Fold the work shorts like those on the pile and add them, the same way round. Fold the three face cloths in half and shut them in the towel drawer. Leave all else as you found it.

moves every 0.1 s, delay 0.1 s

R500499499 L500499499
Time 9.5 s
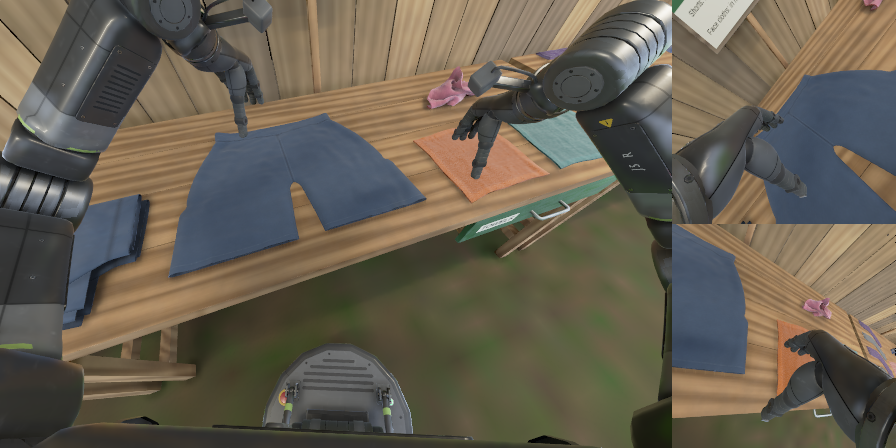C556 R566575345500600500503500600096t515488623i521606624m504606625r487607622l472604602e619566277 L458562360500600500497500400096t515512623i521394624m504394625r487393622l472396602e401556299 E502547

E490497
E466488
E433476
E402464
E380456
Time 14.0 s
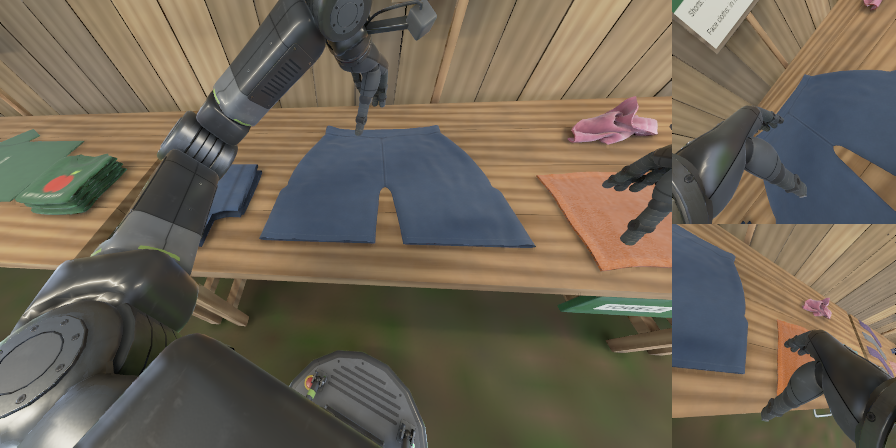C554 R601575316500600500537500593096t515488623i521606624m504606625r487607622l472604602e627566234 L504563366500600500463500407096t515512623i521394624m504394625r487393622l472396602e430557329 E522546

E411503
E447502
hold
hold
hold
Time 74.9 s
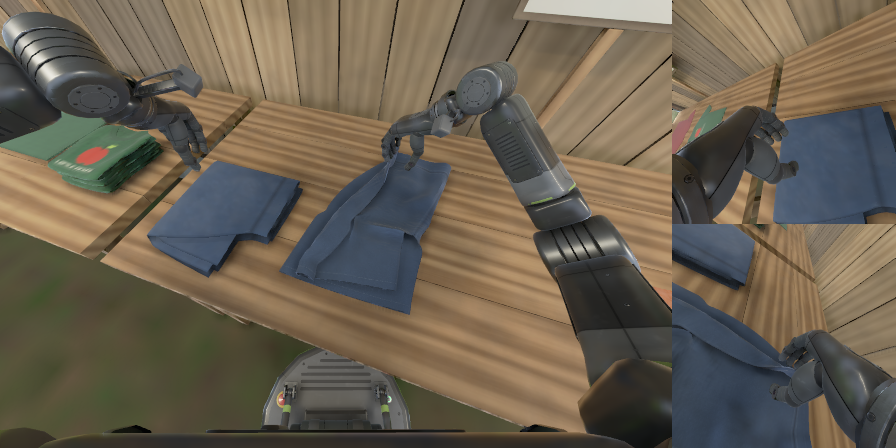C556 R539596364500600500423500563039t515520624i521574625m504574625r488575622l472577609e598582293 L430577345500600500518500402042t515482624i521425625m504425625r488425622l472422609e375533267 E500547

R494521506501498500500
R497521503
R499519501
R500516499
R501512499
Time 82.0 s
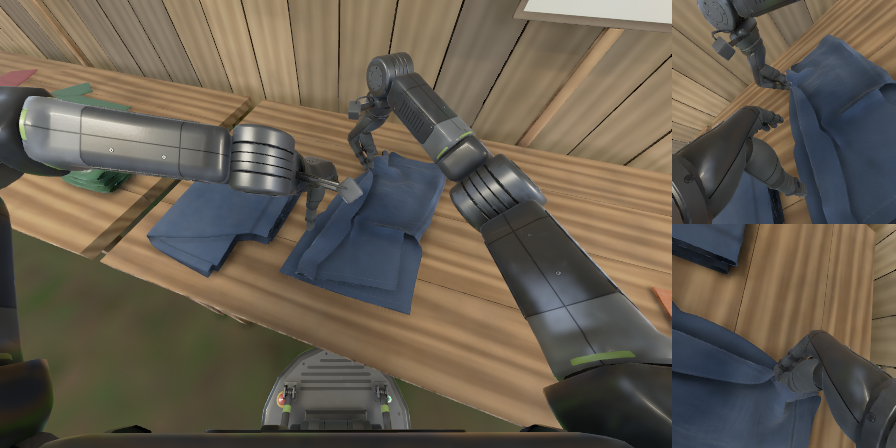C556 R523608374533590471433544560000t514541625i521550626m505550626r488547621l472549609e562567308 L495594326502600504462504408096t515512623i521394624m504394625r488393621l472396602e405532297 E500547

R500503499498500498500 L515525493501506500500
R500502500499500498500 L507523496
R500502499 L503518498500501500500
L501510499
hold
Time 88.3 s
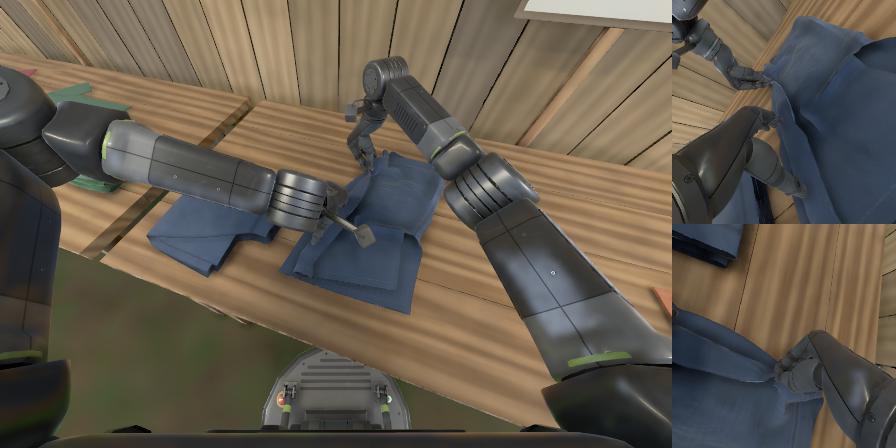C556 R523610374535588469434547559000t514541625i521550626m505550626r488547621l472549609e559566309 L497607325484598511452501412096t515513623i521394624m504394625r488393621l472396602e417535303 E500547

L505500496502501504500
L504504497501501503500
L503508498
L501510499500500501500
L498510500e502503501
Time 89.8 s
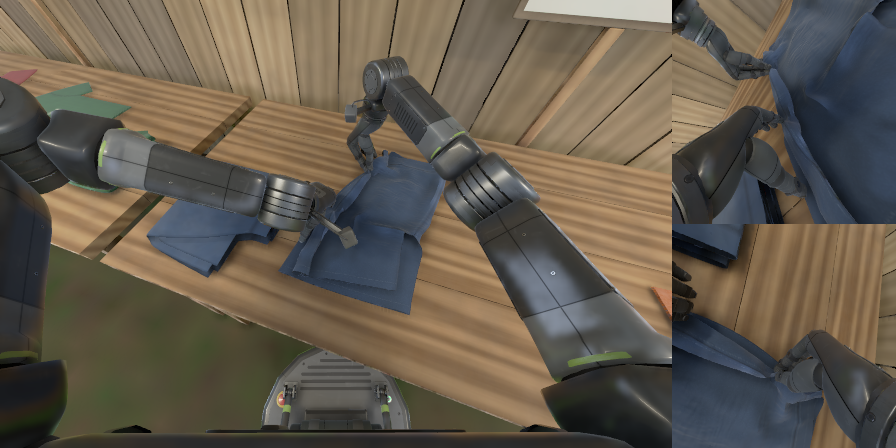C556 R523610374535588469434547559000t514541625i521550626m505550626r488547621l472549609e559566309 L488612330479597512451500413096t515513623i521394624m504394625r488393621l472396602e412537301 E500547

L489499505
L490499505
L492499503e493496496
L494499502
L497499501
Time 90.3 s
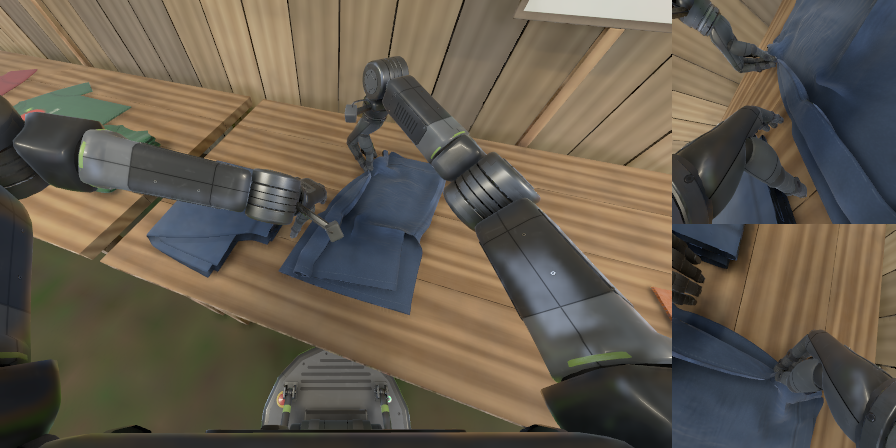C556 R523610374535588469434547559000t514541625i521550626m505550626r488547621l472549609e559566309 L483612332479597512451501413096t515513623i521394624m504394625r488393621l472396602e407537299 E500547

hold
hold
hold
R501499499500500501500 L500494499500503499500t500488502i500505502m500506500r500507500l500504502
R501499498501500502500 L500489498499506499500t500483502i500511501m500511500r500512500l501508504
R501498498502500502500 L500483498498509498500t500483501i500511501m500512500r500513500l501508504
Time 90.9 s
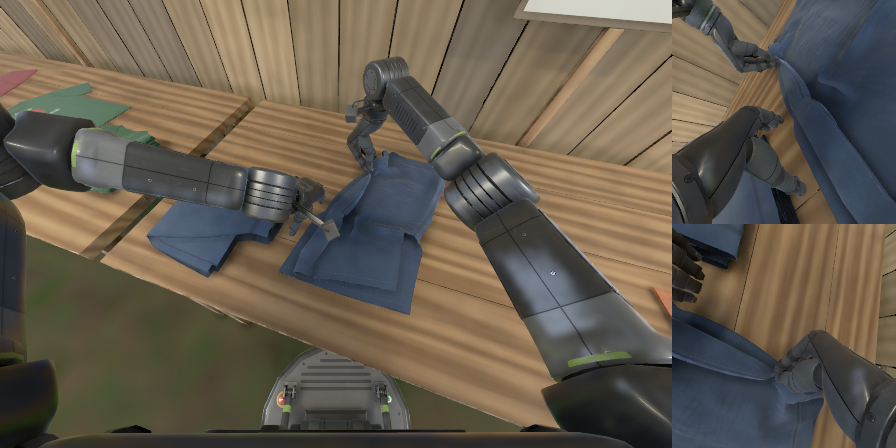C556 R523610374535589469434546559000t514541625i521550626m505550626r488547621l472549609e559566309 L483611333480597513449501414095t515507624i521397625m504397625r488397621l472398604e406536298 E500547

R501498498503500503500 L501480498498511498500t500488500i500511500m500512500r500513500
R501498498503500503500 L501479498498513497500t500489500i500511500m500512500r500513500l500506503
R501499498503500504500 L501480498498513497500t500487500i500511500m500512500r500513500l500508503
R501499498503500504500 L500483499497513497500t500486500i500511500m500512500r500512500l500509502
R501498499503500504500 L501486499497512497500t500489500i500511500m500512500r500512500l500511501
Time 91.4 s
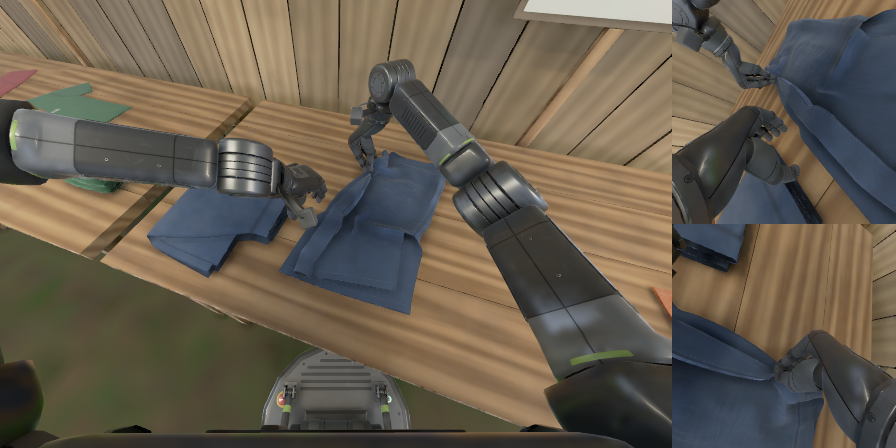C556 R523610374530592474431540561000t514541625i521550626m505550626r488547621l472549609e564569308 L483602332487598512433500426054t515485625i521416626m504416625r488418621l472410609e399532293 E500547

R501498499503500503500 L502492499497512498500t500491500i500512500m500512500r500512500l500512500
R501499499503500503500 L502495499498512500500t500493500i500512500m500512500r500510500l500511500e498494497
R501499498503500503500 L503498499498512502500t500497499i500503499m500502499r500504500l500510500
R501499498503500504500 L504498498498513502500t501484496i500509498m500505499r500503500l500509500
R501499498503500504500 L506499498497513503500t500499500i500504500m500503500l500502500
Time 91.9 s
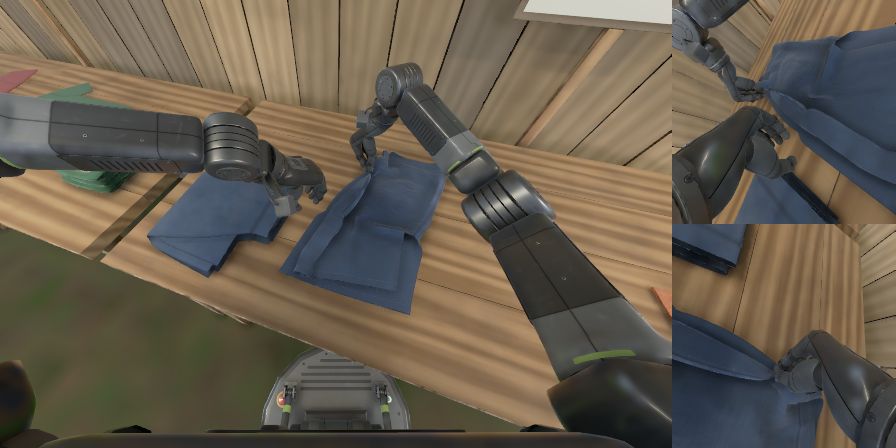C556 R523610374525595479429533563000t514541625i521550626m505550625r488547621l472549609e568572307 L484599332490599510419497442028t515473624i521430625m504431625r488432621l472427609e397529290 E500547

R502499499503500504500 L506498499497512503500t501491498i500507499m500505499l500503500
R501498499503500503500 L507499498497512503500t500506502i500498501m500501501
R501498498503500503500 L507499498498512503500i500499500
R501499498503500503500 L508499498498513503500i500498501m500499501
R501499498503500504500 L509499498497513503500
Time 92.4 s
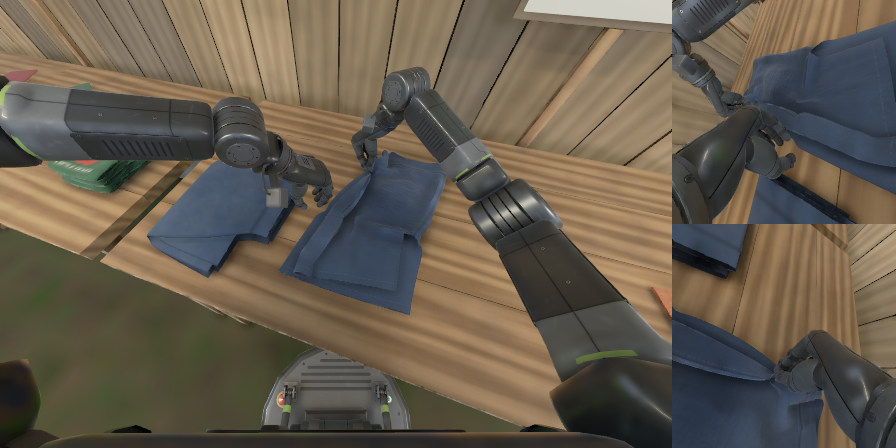C556 R523610374519597484427524564000t514541625i521550626m505550625r488547621l472549609e573576304 L487599332486599508407490463022t515471624i521434625m504434626r488434621l472432609e401529293 E500547

R501499499503500504500e509503498 L509499498497512503500
R501498499503500504500 L509498499498512503500
R501498499503500503500 L509499498498512503500
R500499498503500503500 L510499498497512503500e514503509
R501499498503500503500 L510499498497513503500e515503509
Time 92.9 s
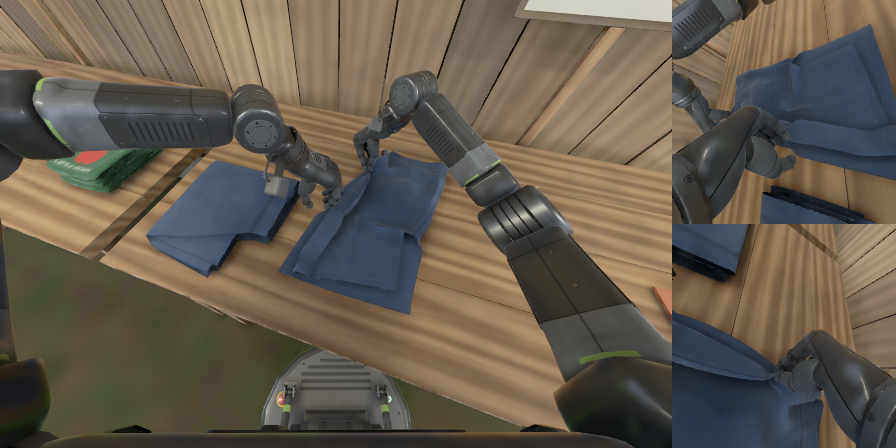C556 R523609374513598488426518565000t514541625i521550626m505550625r488547621l472549609e577577303 L491599331483598507403484482023t515472624i521434626m504434626r488434621l472432609e405531296 E500547

R501499498503500504500 L510499498497513503500
R501498499503500504500 L510499498498512502500
R501499498503500503500 L510499498498512502500
R500498499503500503500 L510499498497512503500
R500499499503500504500 L509499498497512503500
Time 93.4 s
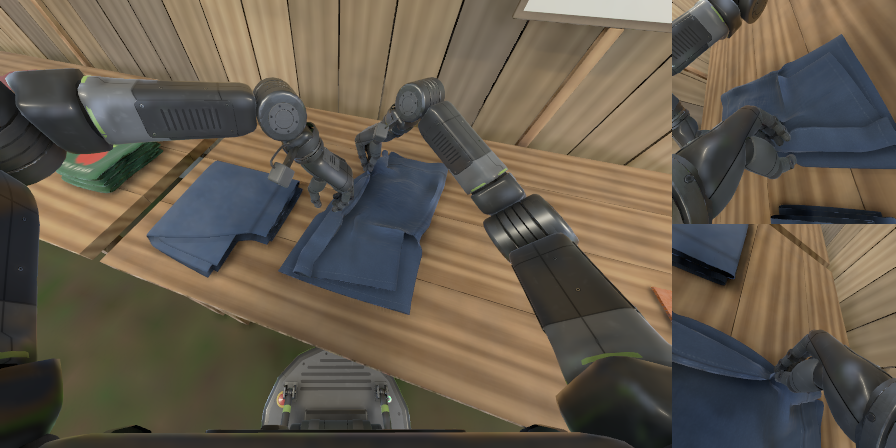C556 R523609374508600493425510566000t514541625i521550626m505550625r488547621l472549609e580580301 L496599331480598506402480504023t515472624i521434626m504434626r488434621l472432609e411533300 E500547

R500499499503500504500m500488494 L509499499498513503500
R501499498503500503500 L509499498498513503500
R501498498503500503500 L509500497499512504500
R501499498503500503500 L509501497500511505500
R500499499503500504500 L510503497501511505500e521499506
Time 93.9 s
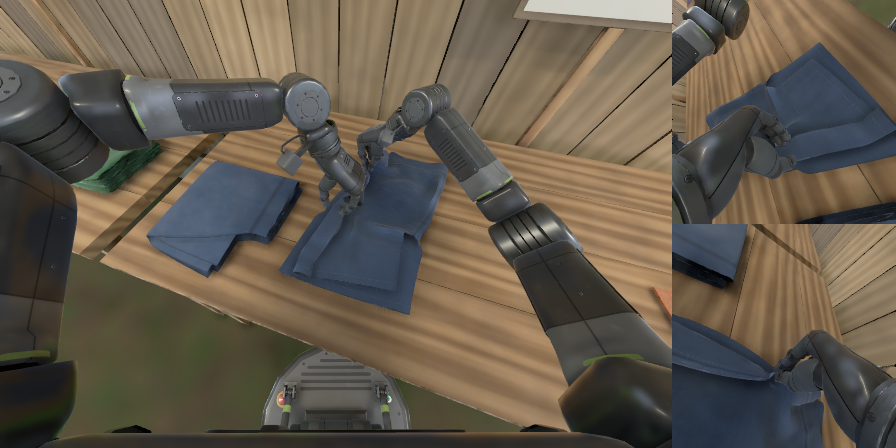C556 R523609374502600498425502566000t515541625i522550625m507550625r488547621l472549609e583583299 L500599330475597508407474526023t515472624i521434626m504434626r488434621l472432609e420536304 E500547

R500499499503500504500 L510506497502511505500e521497505
R500499498503500504500 L509509497503512506500e521500505
R500499498503500503500 L507511498503511506500e520504505
R500499498503500503500 L505514498502509505500e516506504
R500498499503500503500 L502516498502507503500
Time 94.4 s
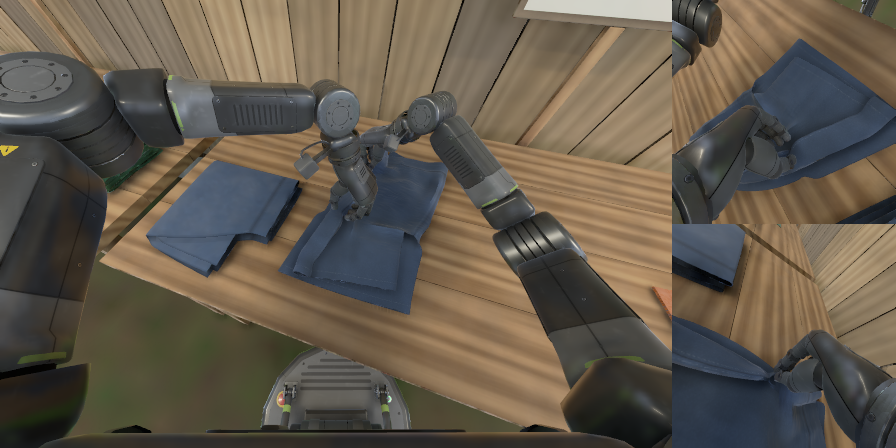C556 R523609373495600503425494566000t515540625i522549625m507550625r488547621l472549609e585586296 L505603329468593516416465542023t515472624i521434626m504434626r488434621l472432609e430535307 E500547

R499499499502500502500 L500517498501504502500
R499499499502500502500 L500516499
L499510500
hold
hold
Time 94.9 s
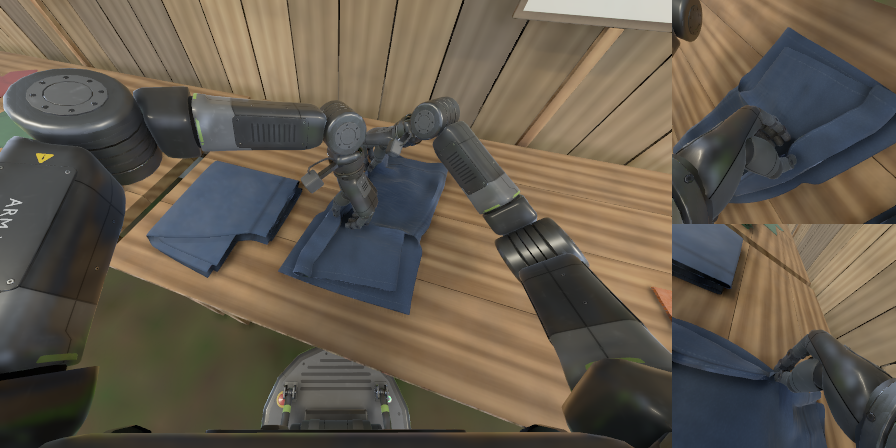C556 R523609374492599507426490566000t515540625i522549625m507550625r488547621l472549609e587588295 L505611329467592519419462545023t515472624i521434626m504434626r488434621l472432609e433539308 E500547

hold
hold
hold
R499499499 L499499499
L498499499
hold
R499499499
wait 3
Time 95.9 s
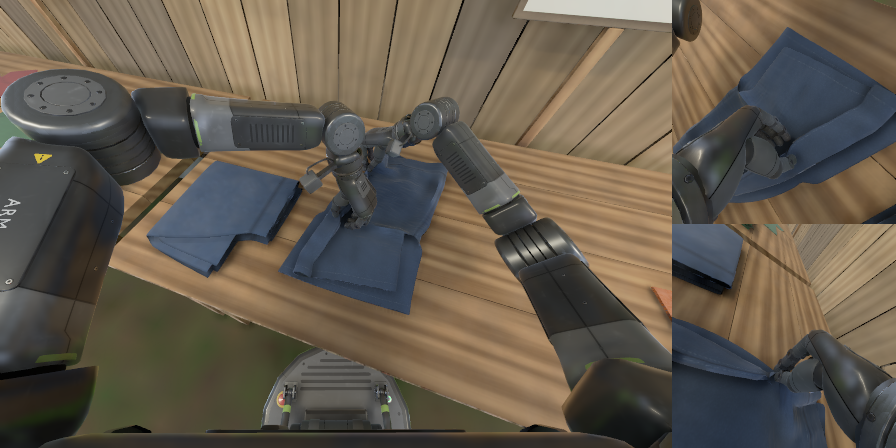C556 R523609374492599506426490566000t515540625i522549625m507550625r488547621l472549609e587588295 L505611329467592519419462545023t515472624i521434626m504434626r488434621l472432609e432539308 E500547

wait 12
L497499501
L495499502
L493499503500501499500
L493499503
L493499503
L493499502
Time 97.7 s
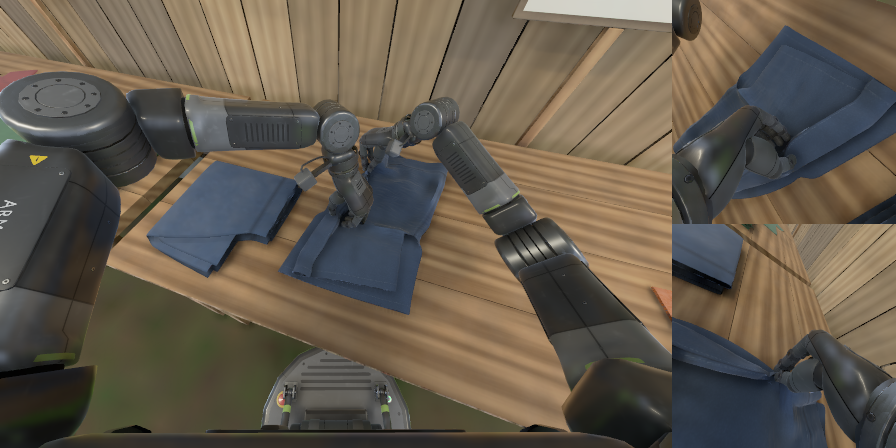C556 R523609374492599506426490566000t515540625i522549625m507550625r488547621l472549609e587588295 L503611331468593519420463546023t515472624i521434626m504434626r488434621l472432609e430540308 E500547

L495499501
hold
hold
L499499500t500497500i500503500m500503500r500502500l500503500
Lt500494500i500506500m500506500r500504500l500505500
L498500500500499500500r500505500l500505500
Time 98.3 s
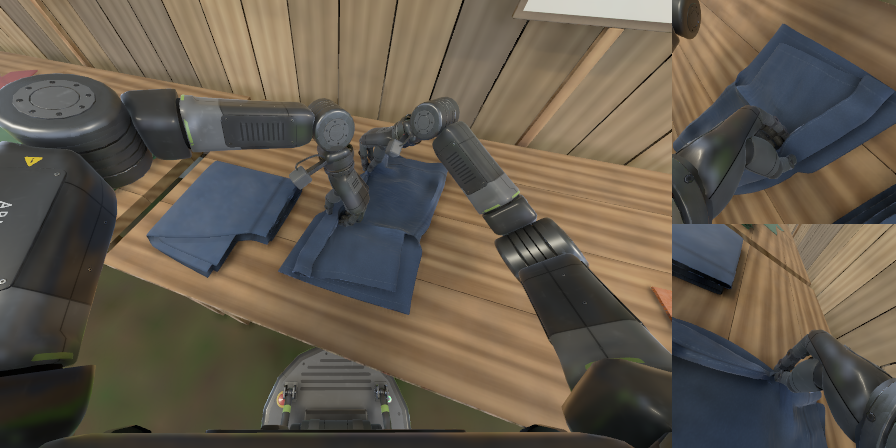C556 R523609374492599506426490566000t515540625i522549625m507550625r488547621l472549609e587588295 L501611332468593519420463546022t515471625i521434626m504434626r488434621l472432609e429540307 E500547

L498500500t500495500i500506500m500506500r500505500l500506500
L498501500t500495500i500506500m500506500r500505500l500506500
Lt500495500i500506500m500506500r500505500l500506500
L499500500t500495499i500507499m500506499r500505500l500506500
Lt500495499i500507499m500506499r500505500l500506500
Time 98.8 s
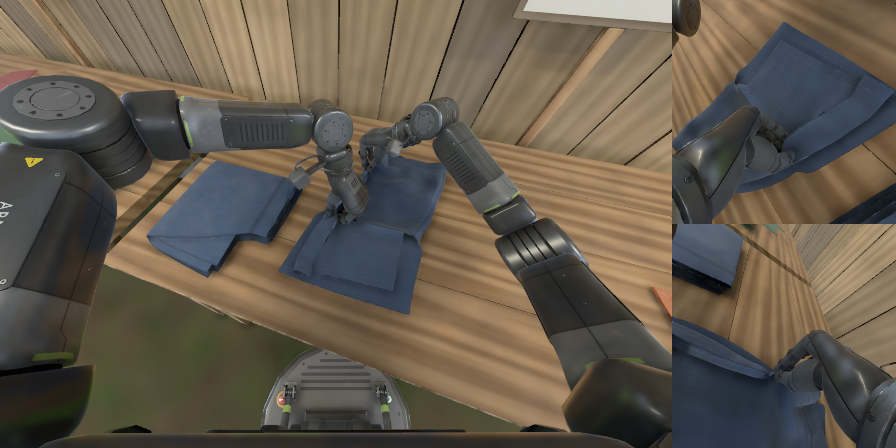C556 R523609374492599506426490566000t515540625i522549625m507550625r488547621l472549609e587588295 L500611332468593518419463545005t515464625i521443626m504443626r488441622l472442609e429541307 E500547

Lt500494499i500507499m500506499r500505500l501506500
L499499499t500495500i500506499m500506500r500505500l501506500
Lt500499499i500506498m500506499r500505500
Lt501483494i499510496m501506497r500506500
Lt503467485i498518492m501510494
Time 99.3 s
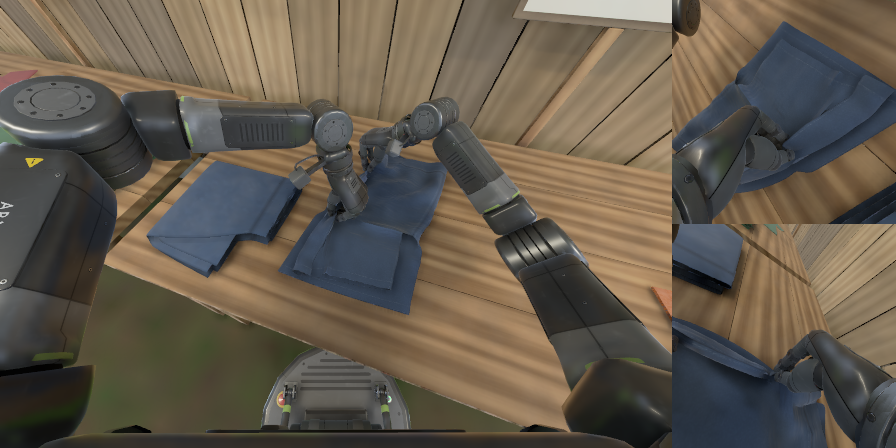C556 R523609374492599506426490566000t515540625i522549625m507550625r488547621l472549609e587588295 L500611332468593518419463546000t515463626i521448626m504449627r487449622l472450610e429541307 E500547

Lt506456476i497523488m501512492
Lm501512493
Li498524488
hold
hold
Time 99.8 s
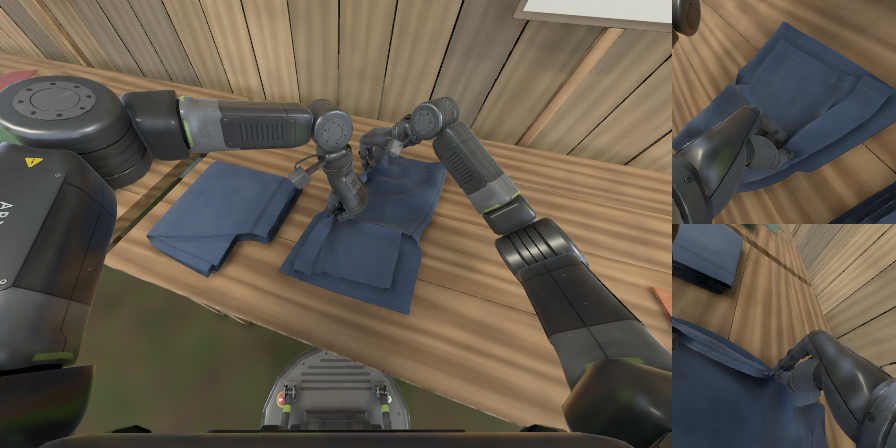C556 R523609374492599506426490566000t515540625i522549625m507550625r488547621l472549609e587588295 L500611332468593519419463546000t515460624i521449626m503450626r487453622l473451610e429541307 E500547

hold
hold
R499498499499500499500 L499496500499500498500i497525487
R499497499499500498500 L498493500497500495500
R499495499498500497500 L497490500495500493500
R499494500498500497500 L496488501495500491500e488504498
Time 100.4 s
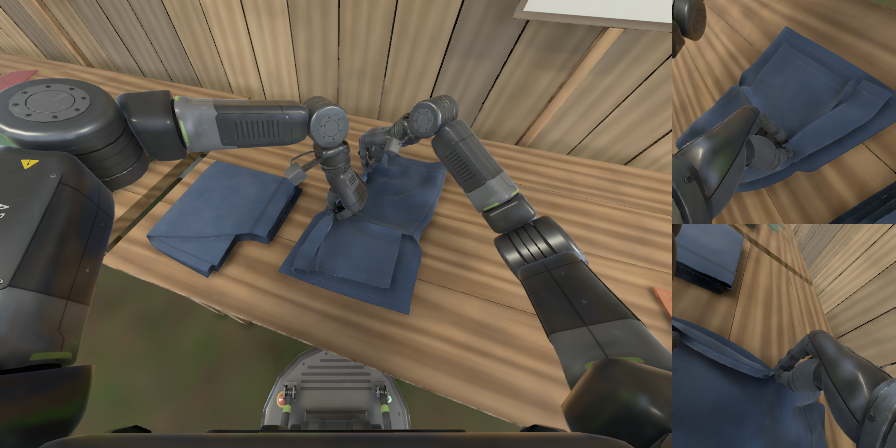C556 R522609373494600505425492566000t515540625i522550625m507550625r488547621l472549609e586587295 L500610332471594516418467547000t514458624i521449626m502450626r487453622l473451610e427541307 E500547

R499494500497500497500 L497487501495500490500
R499494499497500496500 L496487501495500490500
R499494499497500496500 L496489500494500490500
R500494499497500496500 L496490501494500490500
R500495499497500497500 L496492501494500490500
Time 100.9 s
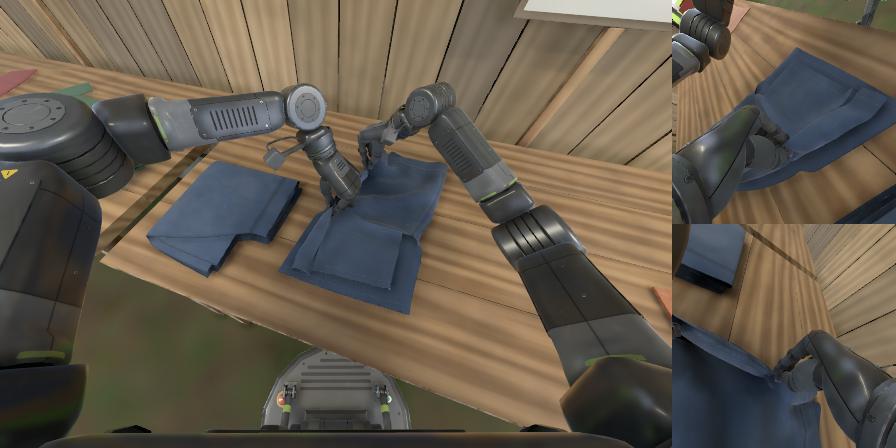C556 R523607373500600500425500566000t515541625i522550625m507550625r488547621l472549609e584583298 L499604333488599507414486549000t514458624i521449626m502450626r487453622l473451610e421544306 E500547

R500494499498500497500 L495492501495500491500
R499495499497500497500 L495492500495500491500
R499494499497500496500 L495492501494499490500
R499495499497500496500 L495493501494499490500
R500495499498500496500 L494494501494500491500
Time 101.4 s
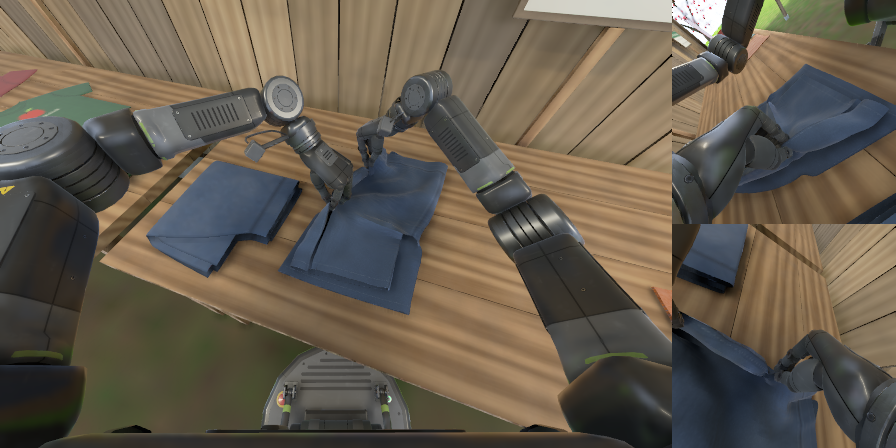C556 R523605373505600495425508566000t515541625i522550625m507550625r488547621l472549609e582580301 L498601333504600497413505549000t514458624i521449626m502450626r487453622l473451610e415550304 E500547

R500494499497500497500 L494493501495500490500
R500494499497500497500 L494494501495500490500e493509497
R500494499497500496500 L493495501494500490500
R500495499497500496500 L494495501494500491500
R500496499497500497500 L494496501495500491500
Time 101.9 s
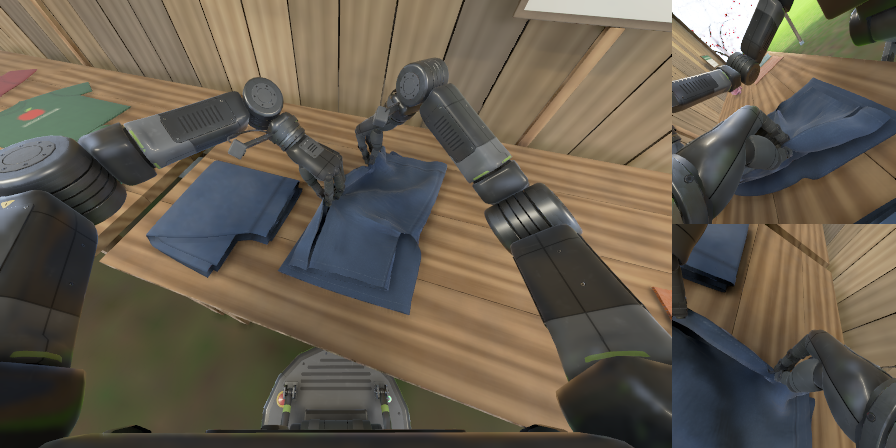C556 R523602373511599490426515566000t515541625i522550626m507550626r488547621l472549609e579576303 L496598334521597488416525548000t514458624i521449626m502450626r487453622l473451610e411555302 E500547

R500495499498500497500 L494497501496500492500
L495498501496500493500
R500497499499500498500 L497498500497500495500
hold
hold
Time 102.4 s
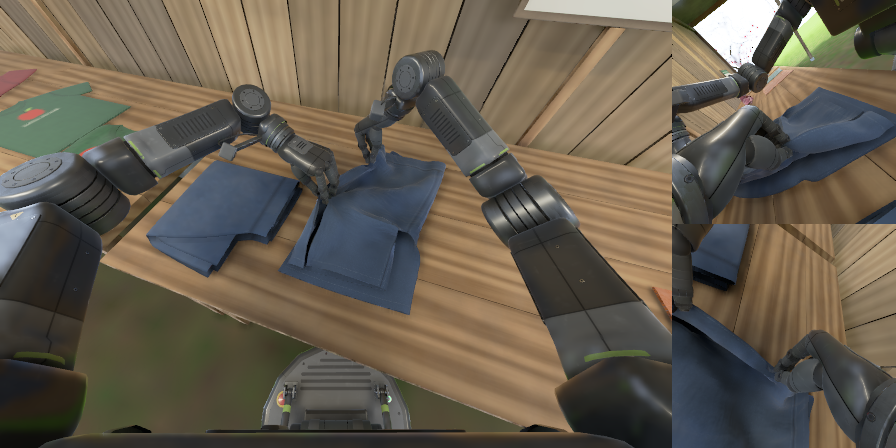C556 R523601373515598486427521565000t515541625i522550626m507550626r488547621l472549609e577573304 L494597334532593481419537546000t514458624i521449626m502450626r487453622l473451610e409560301 E500547

L500499499
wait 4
R501498499
hold
hold
hold
R500502499498500498500
R499507500497500497500
R497511501496500495500
R496514501495500494500
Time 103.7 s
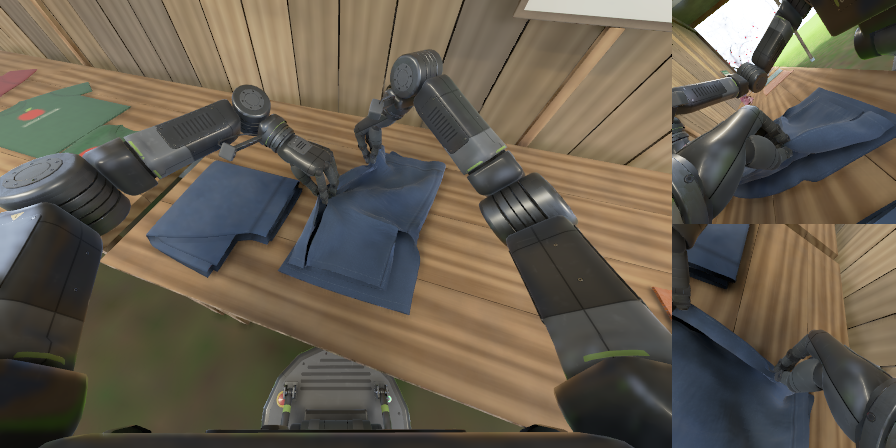C556 R523603373518597484427524564000t515541625i522550626m507550626r488547621l472549609e574572305 L494597334532593481419537546000t514458624i521449626m502450626r487453622l473451610e409560301 E500547

R496514502495500493500
R497512501495500494500
R498509501496500495500
R499507500497500497500
L501498498
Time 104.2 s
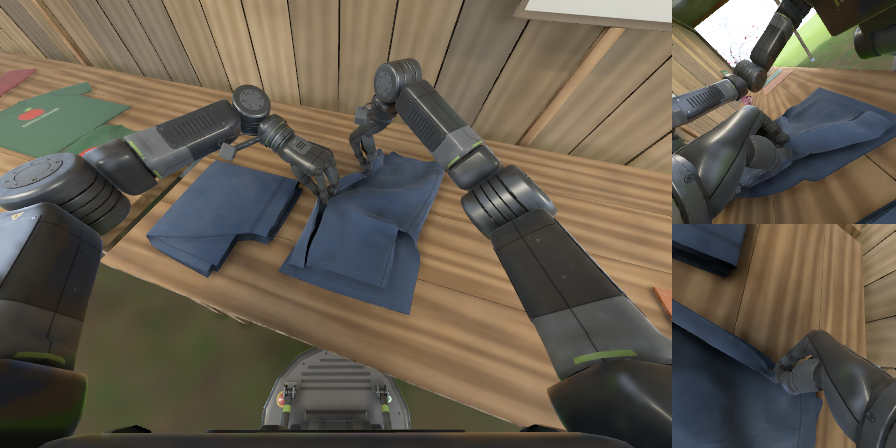C556 R522609374527593475430537562000t515541625i522550626m507550626r488547621l472549609e566570307 L494597334532593481419537546000t514458624i521449626m502450626r487453622l473451610e409560301 E500547

hold
hold
L500499499
hold
R499499499t505536480i497479490m498490494r499503501l499502500
R498499500t502514493i499497498m497503498r500509501l498509501
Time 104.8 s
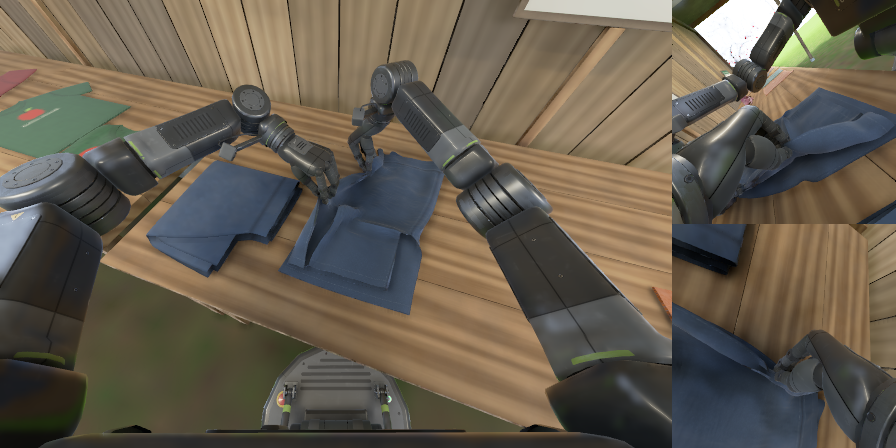C556 R522610374528593475431537561000t515541625i522550626m507550626r488547621l472549609e566570307 L494597334532593481419537546000t514458624i521449626m502450626r487453622l473451610e409560301 E500547

R496499501t500486500i500518501m497520500r499525501l498521501
R495498502501500499500t500475500i499523500m498523500r500528501l500523500
R496497501501500500500t501472500i499523499m499518499r501519500
R497495500502500501500t500484500m500510500r501509499l501509499
R499494500502500502500t500496500i500505499l502506499
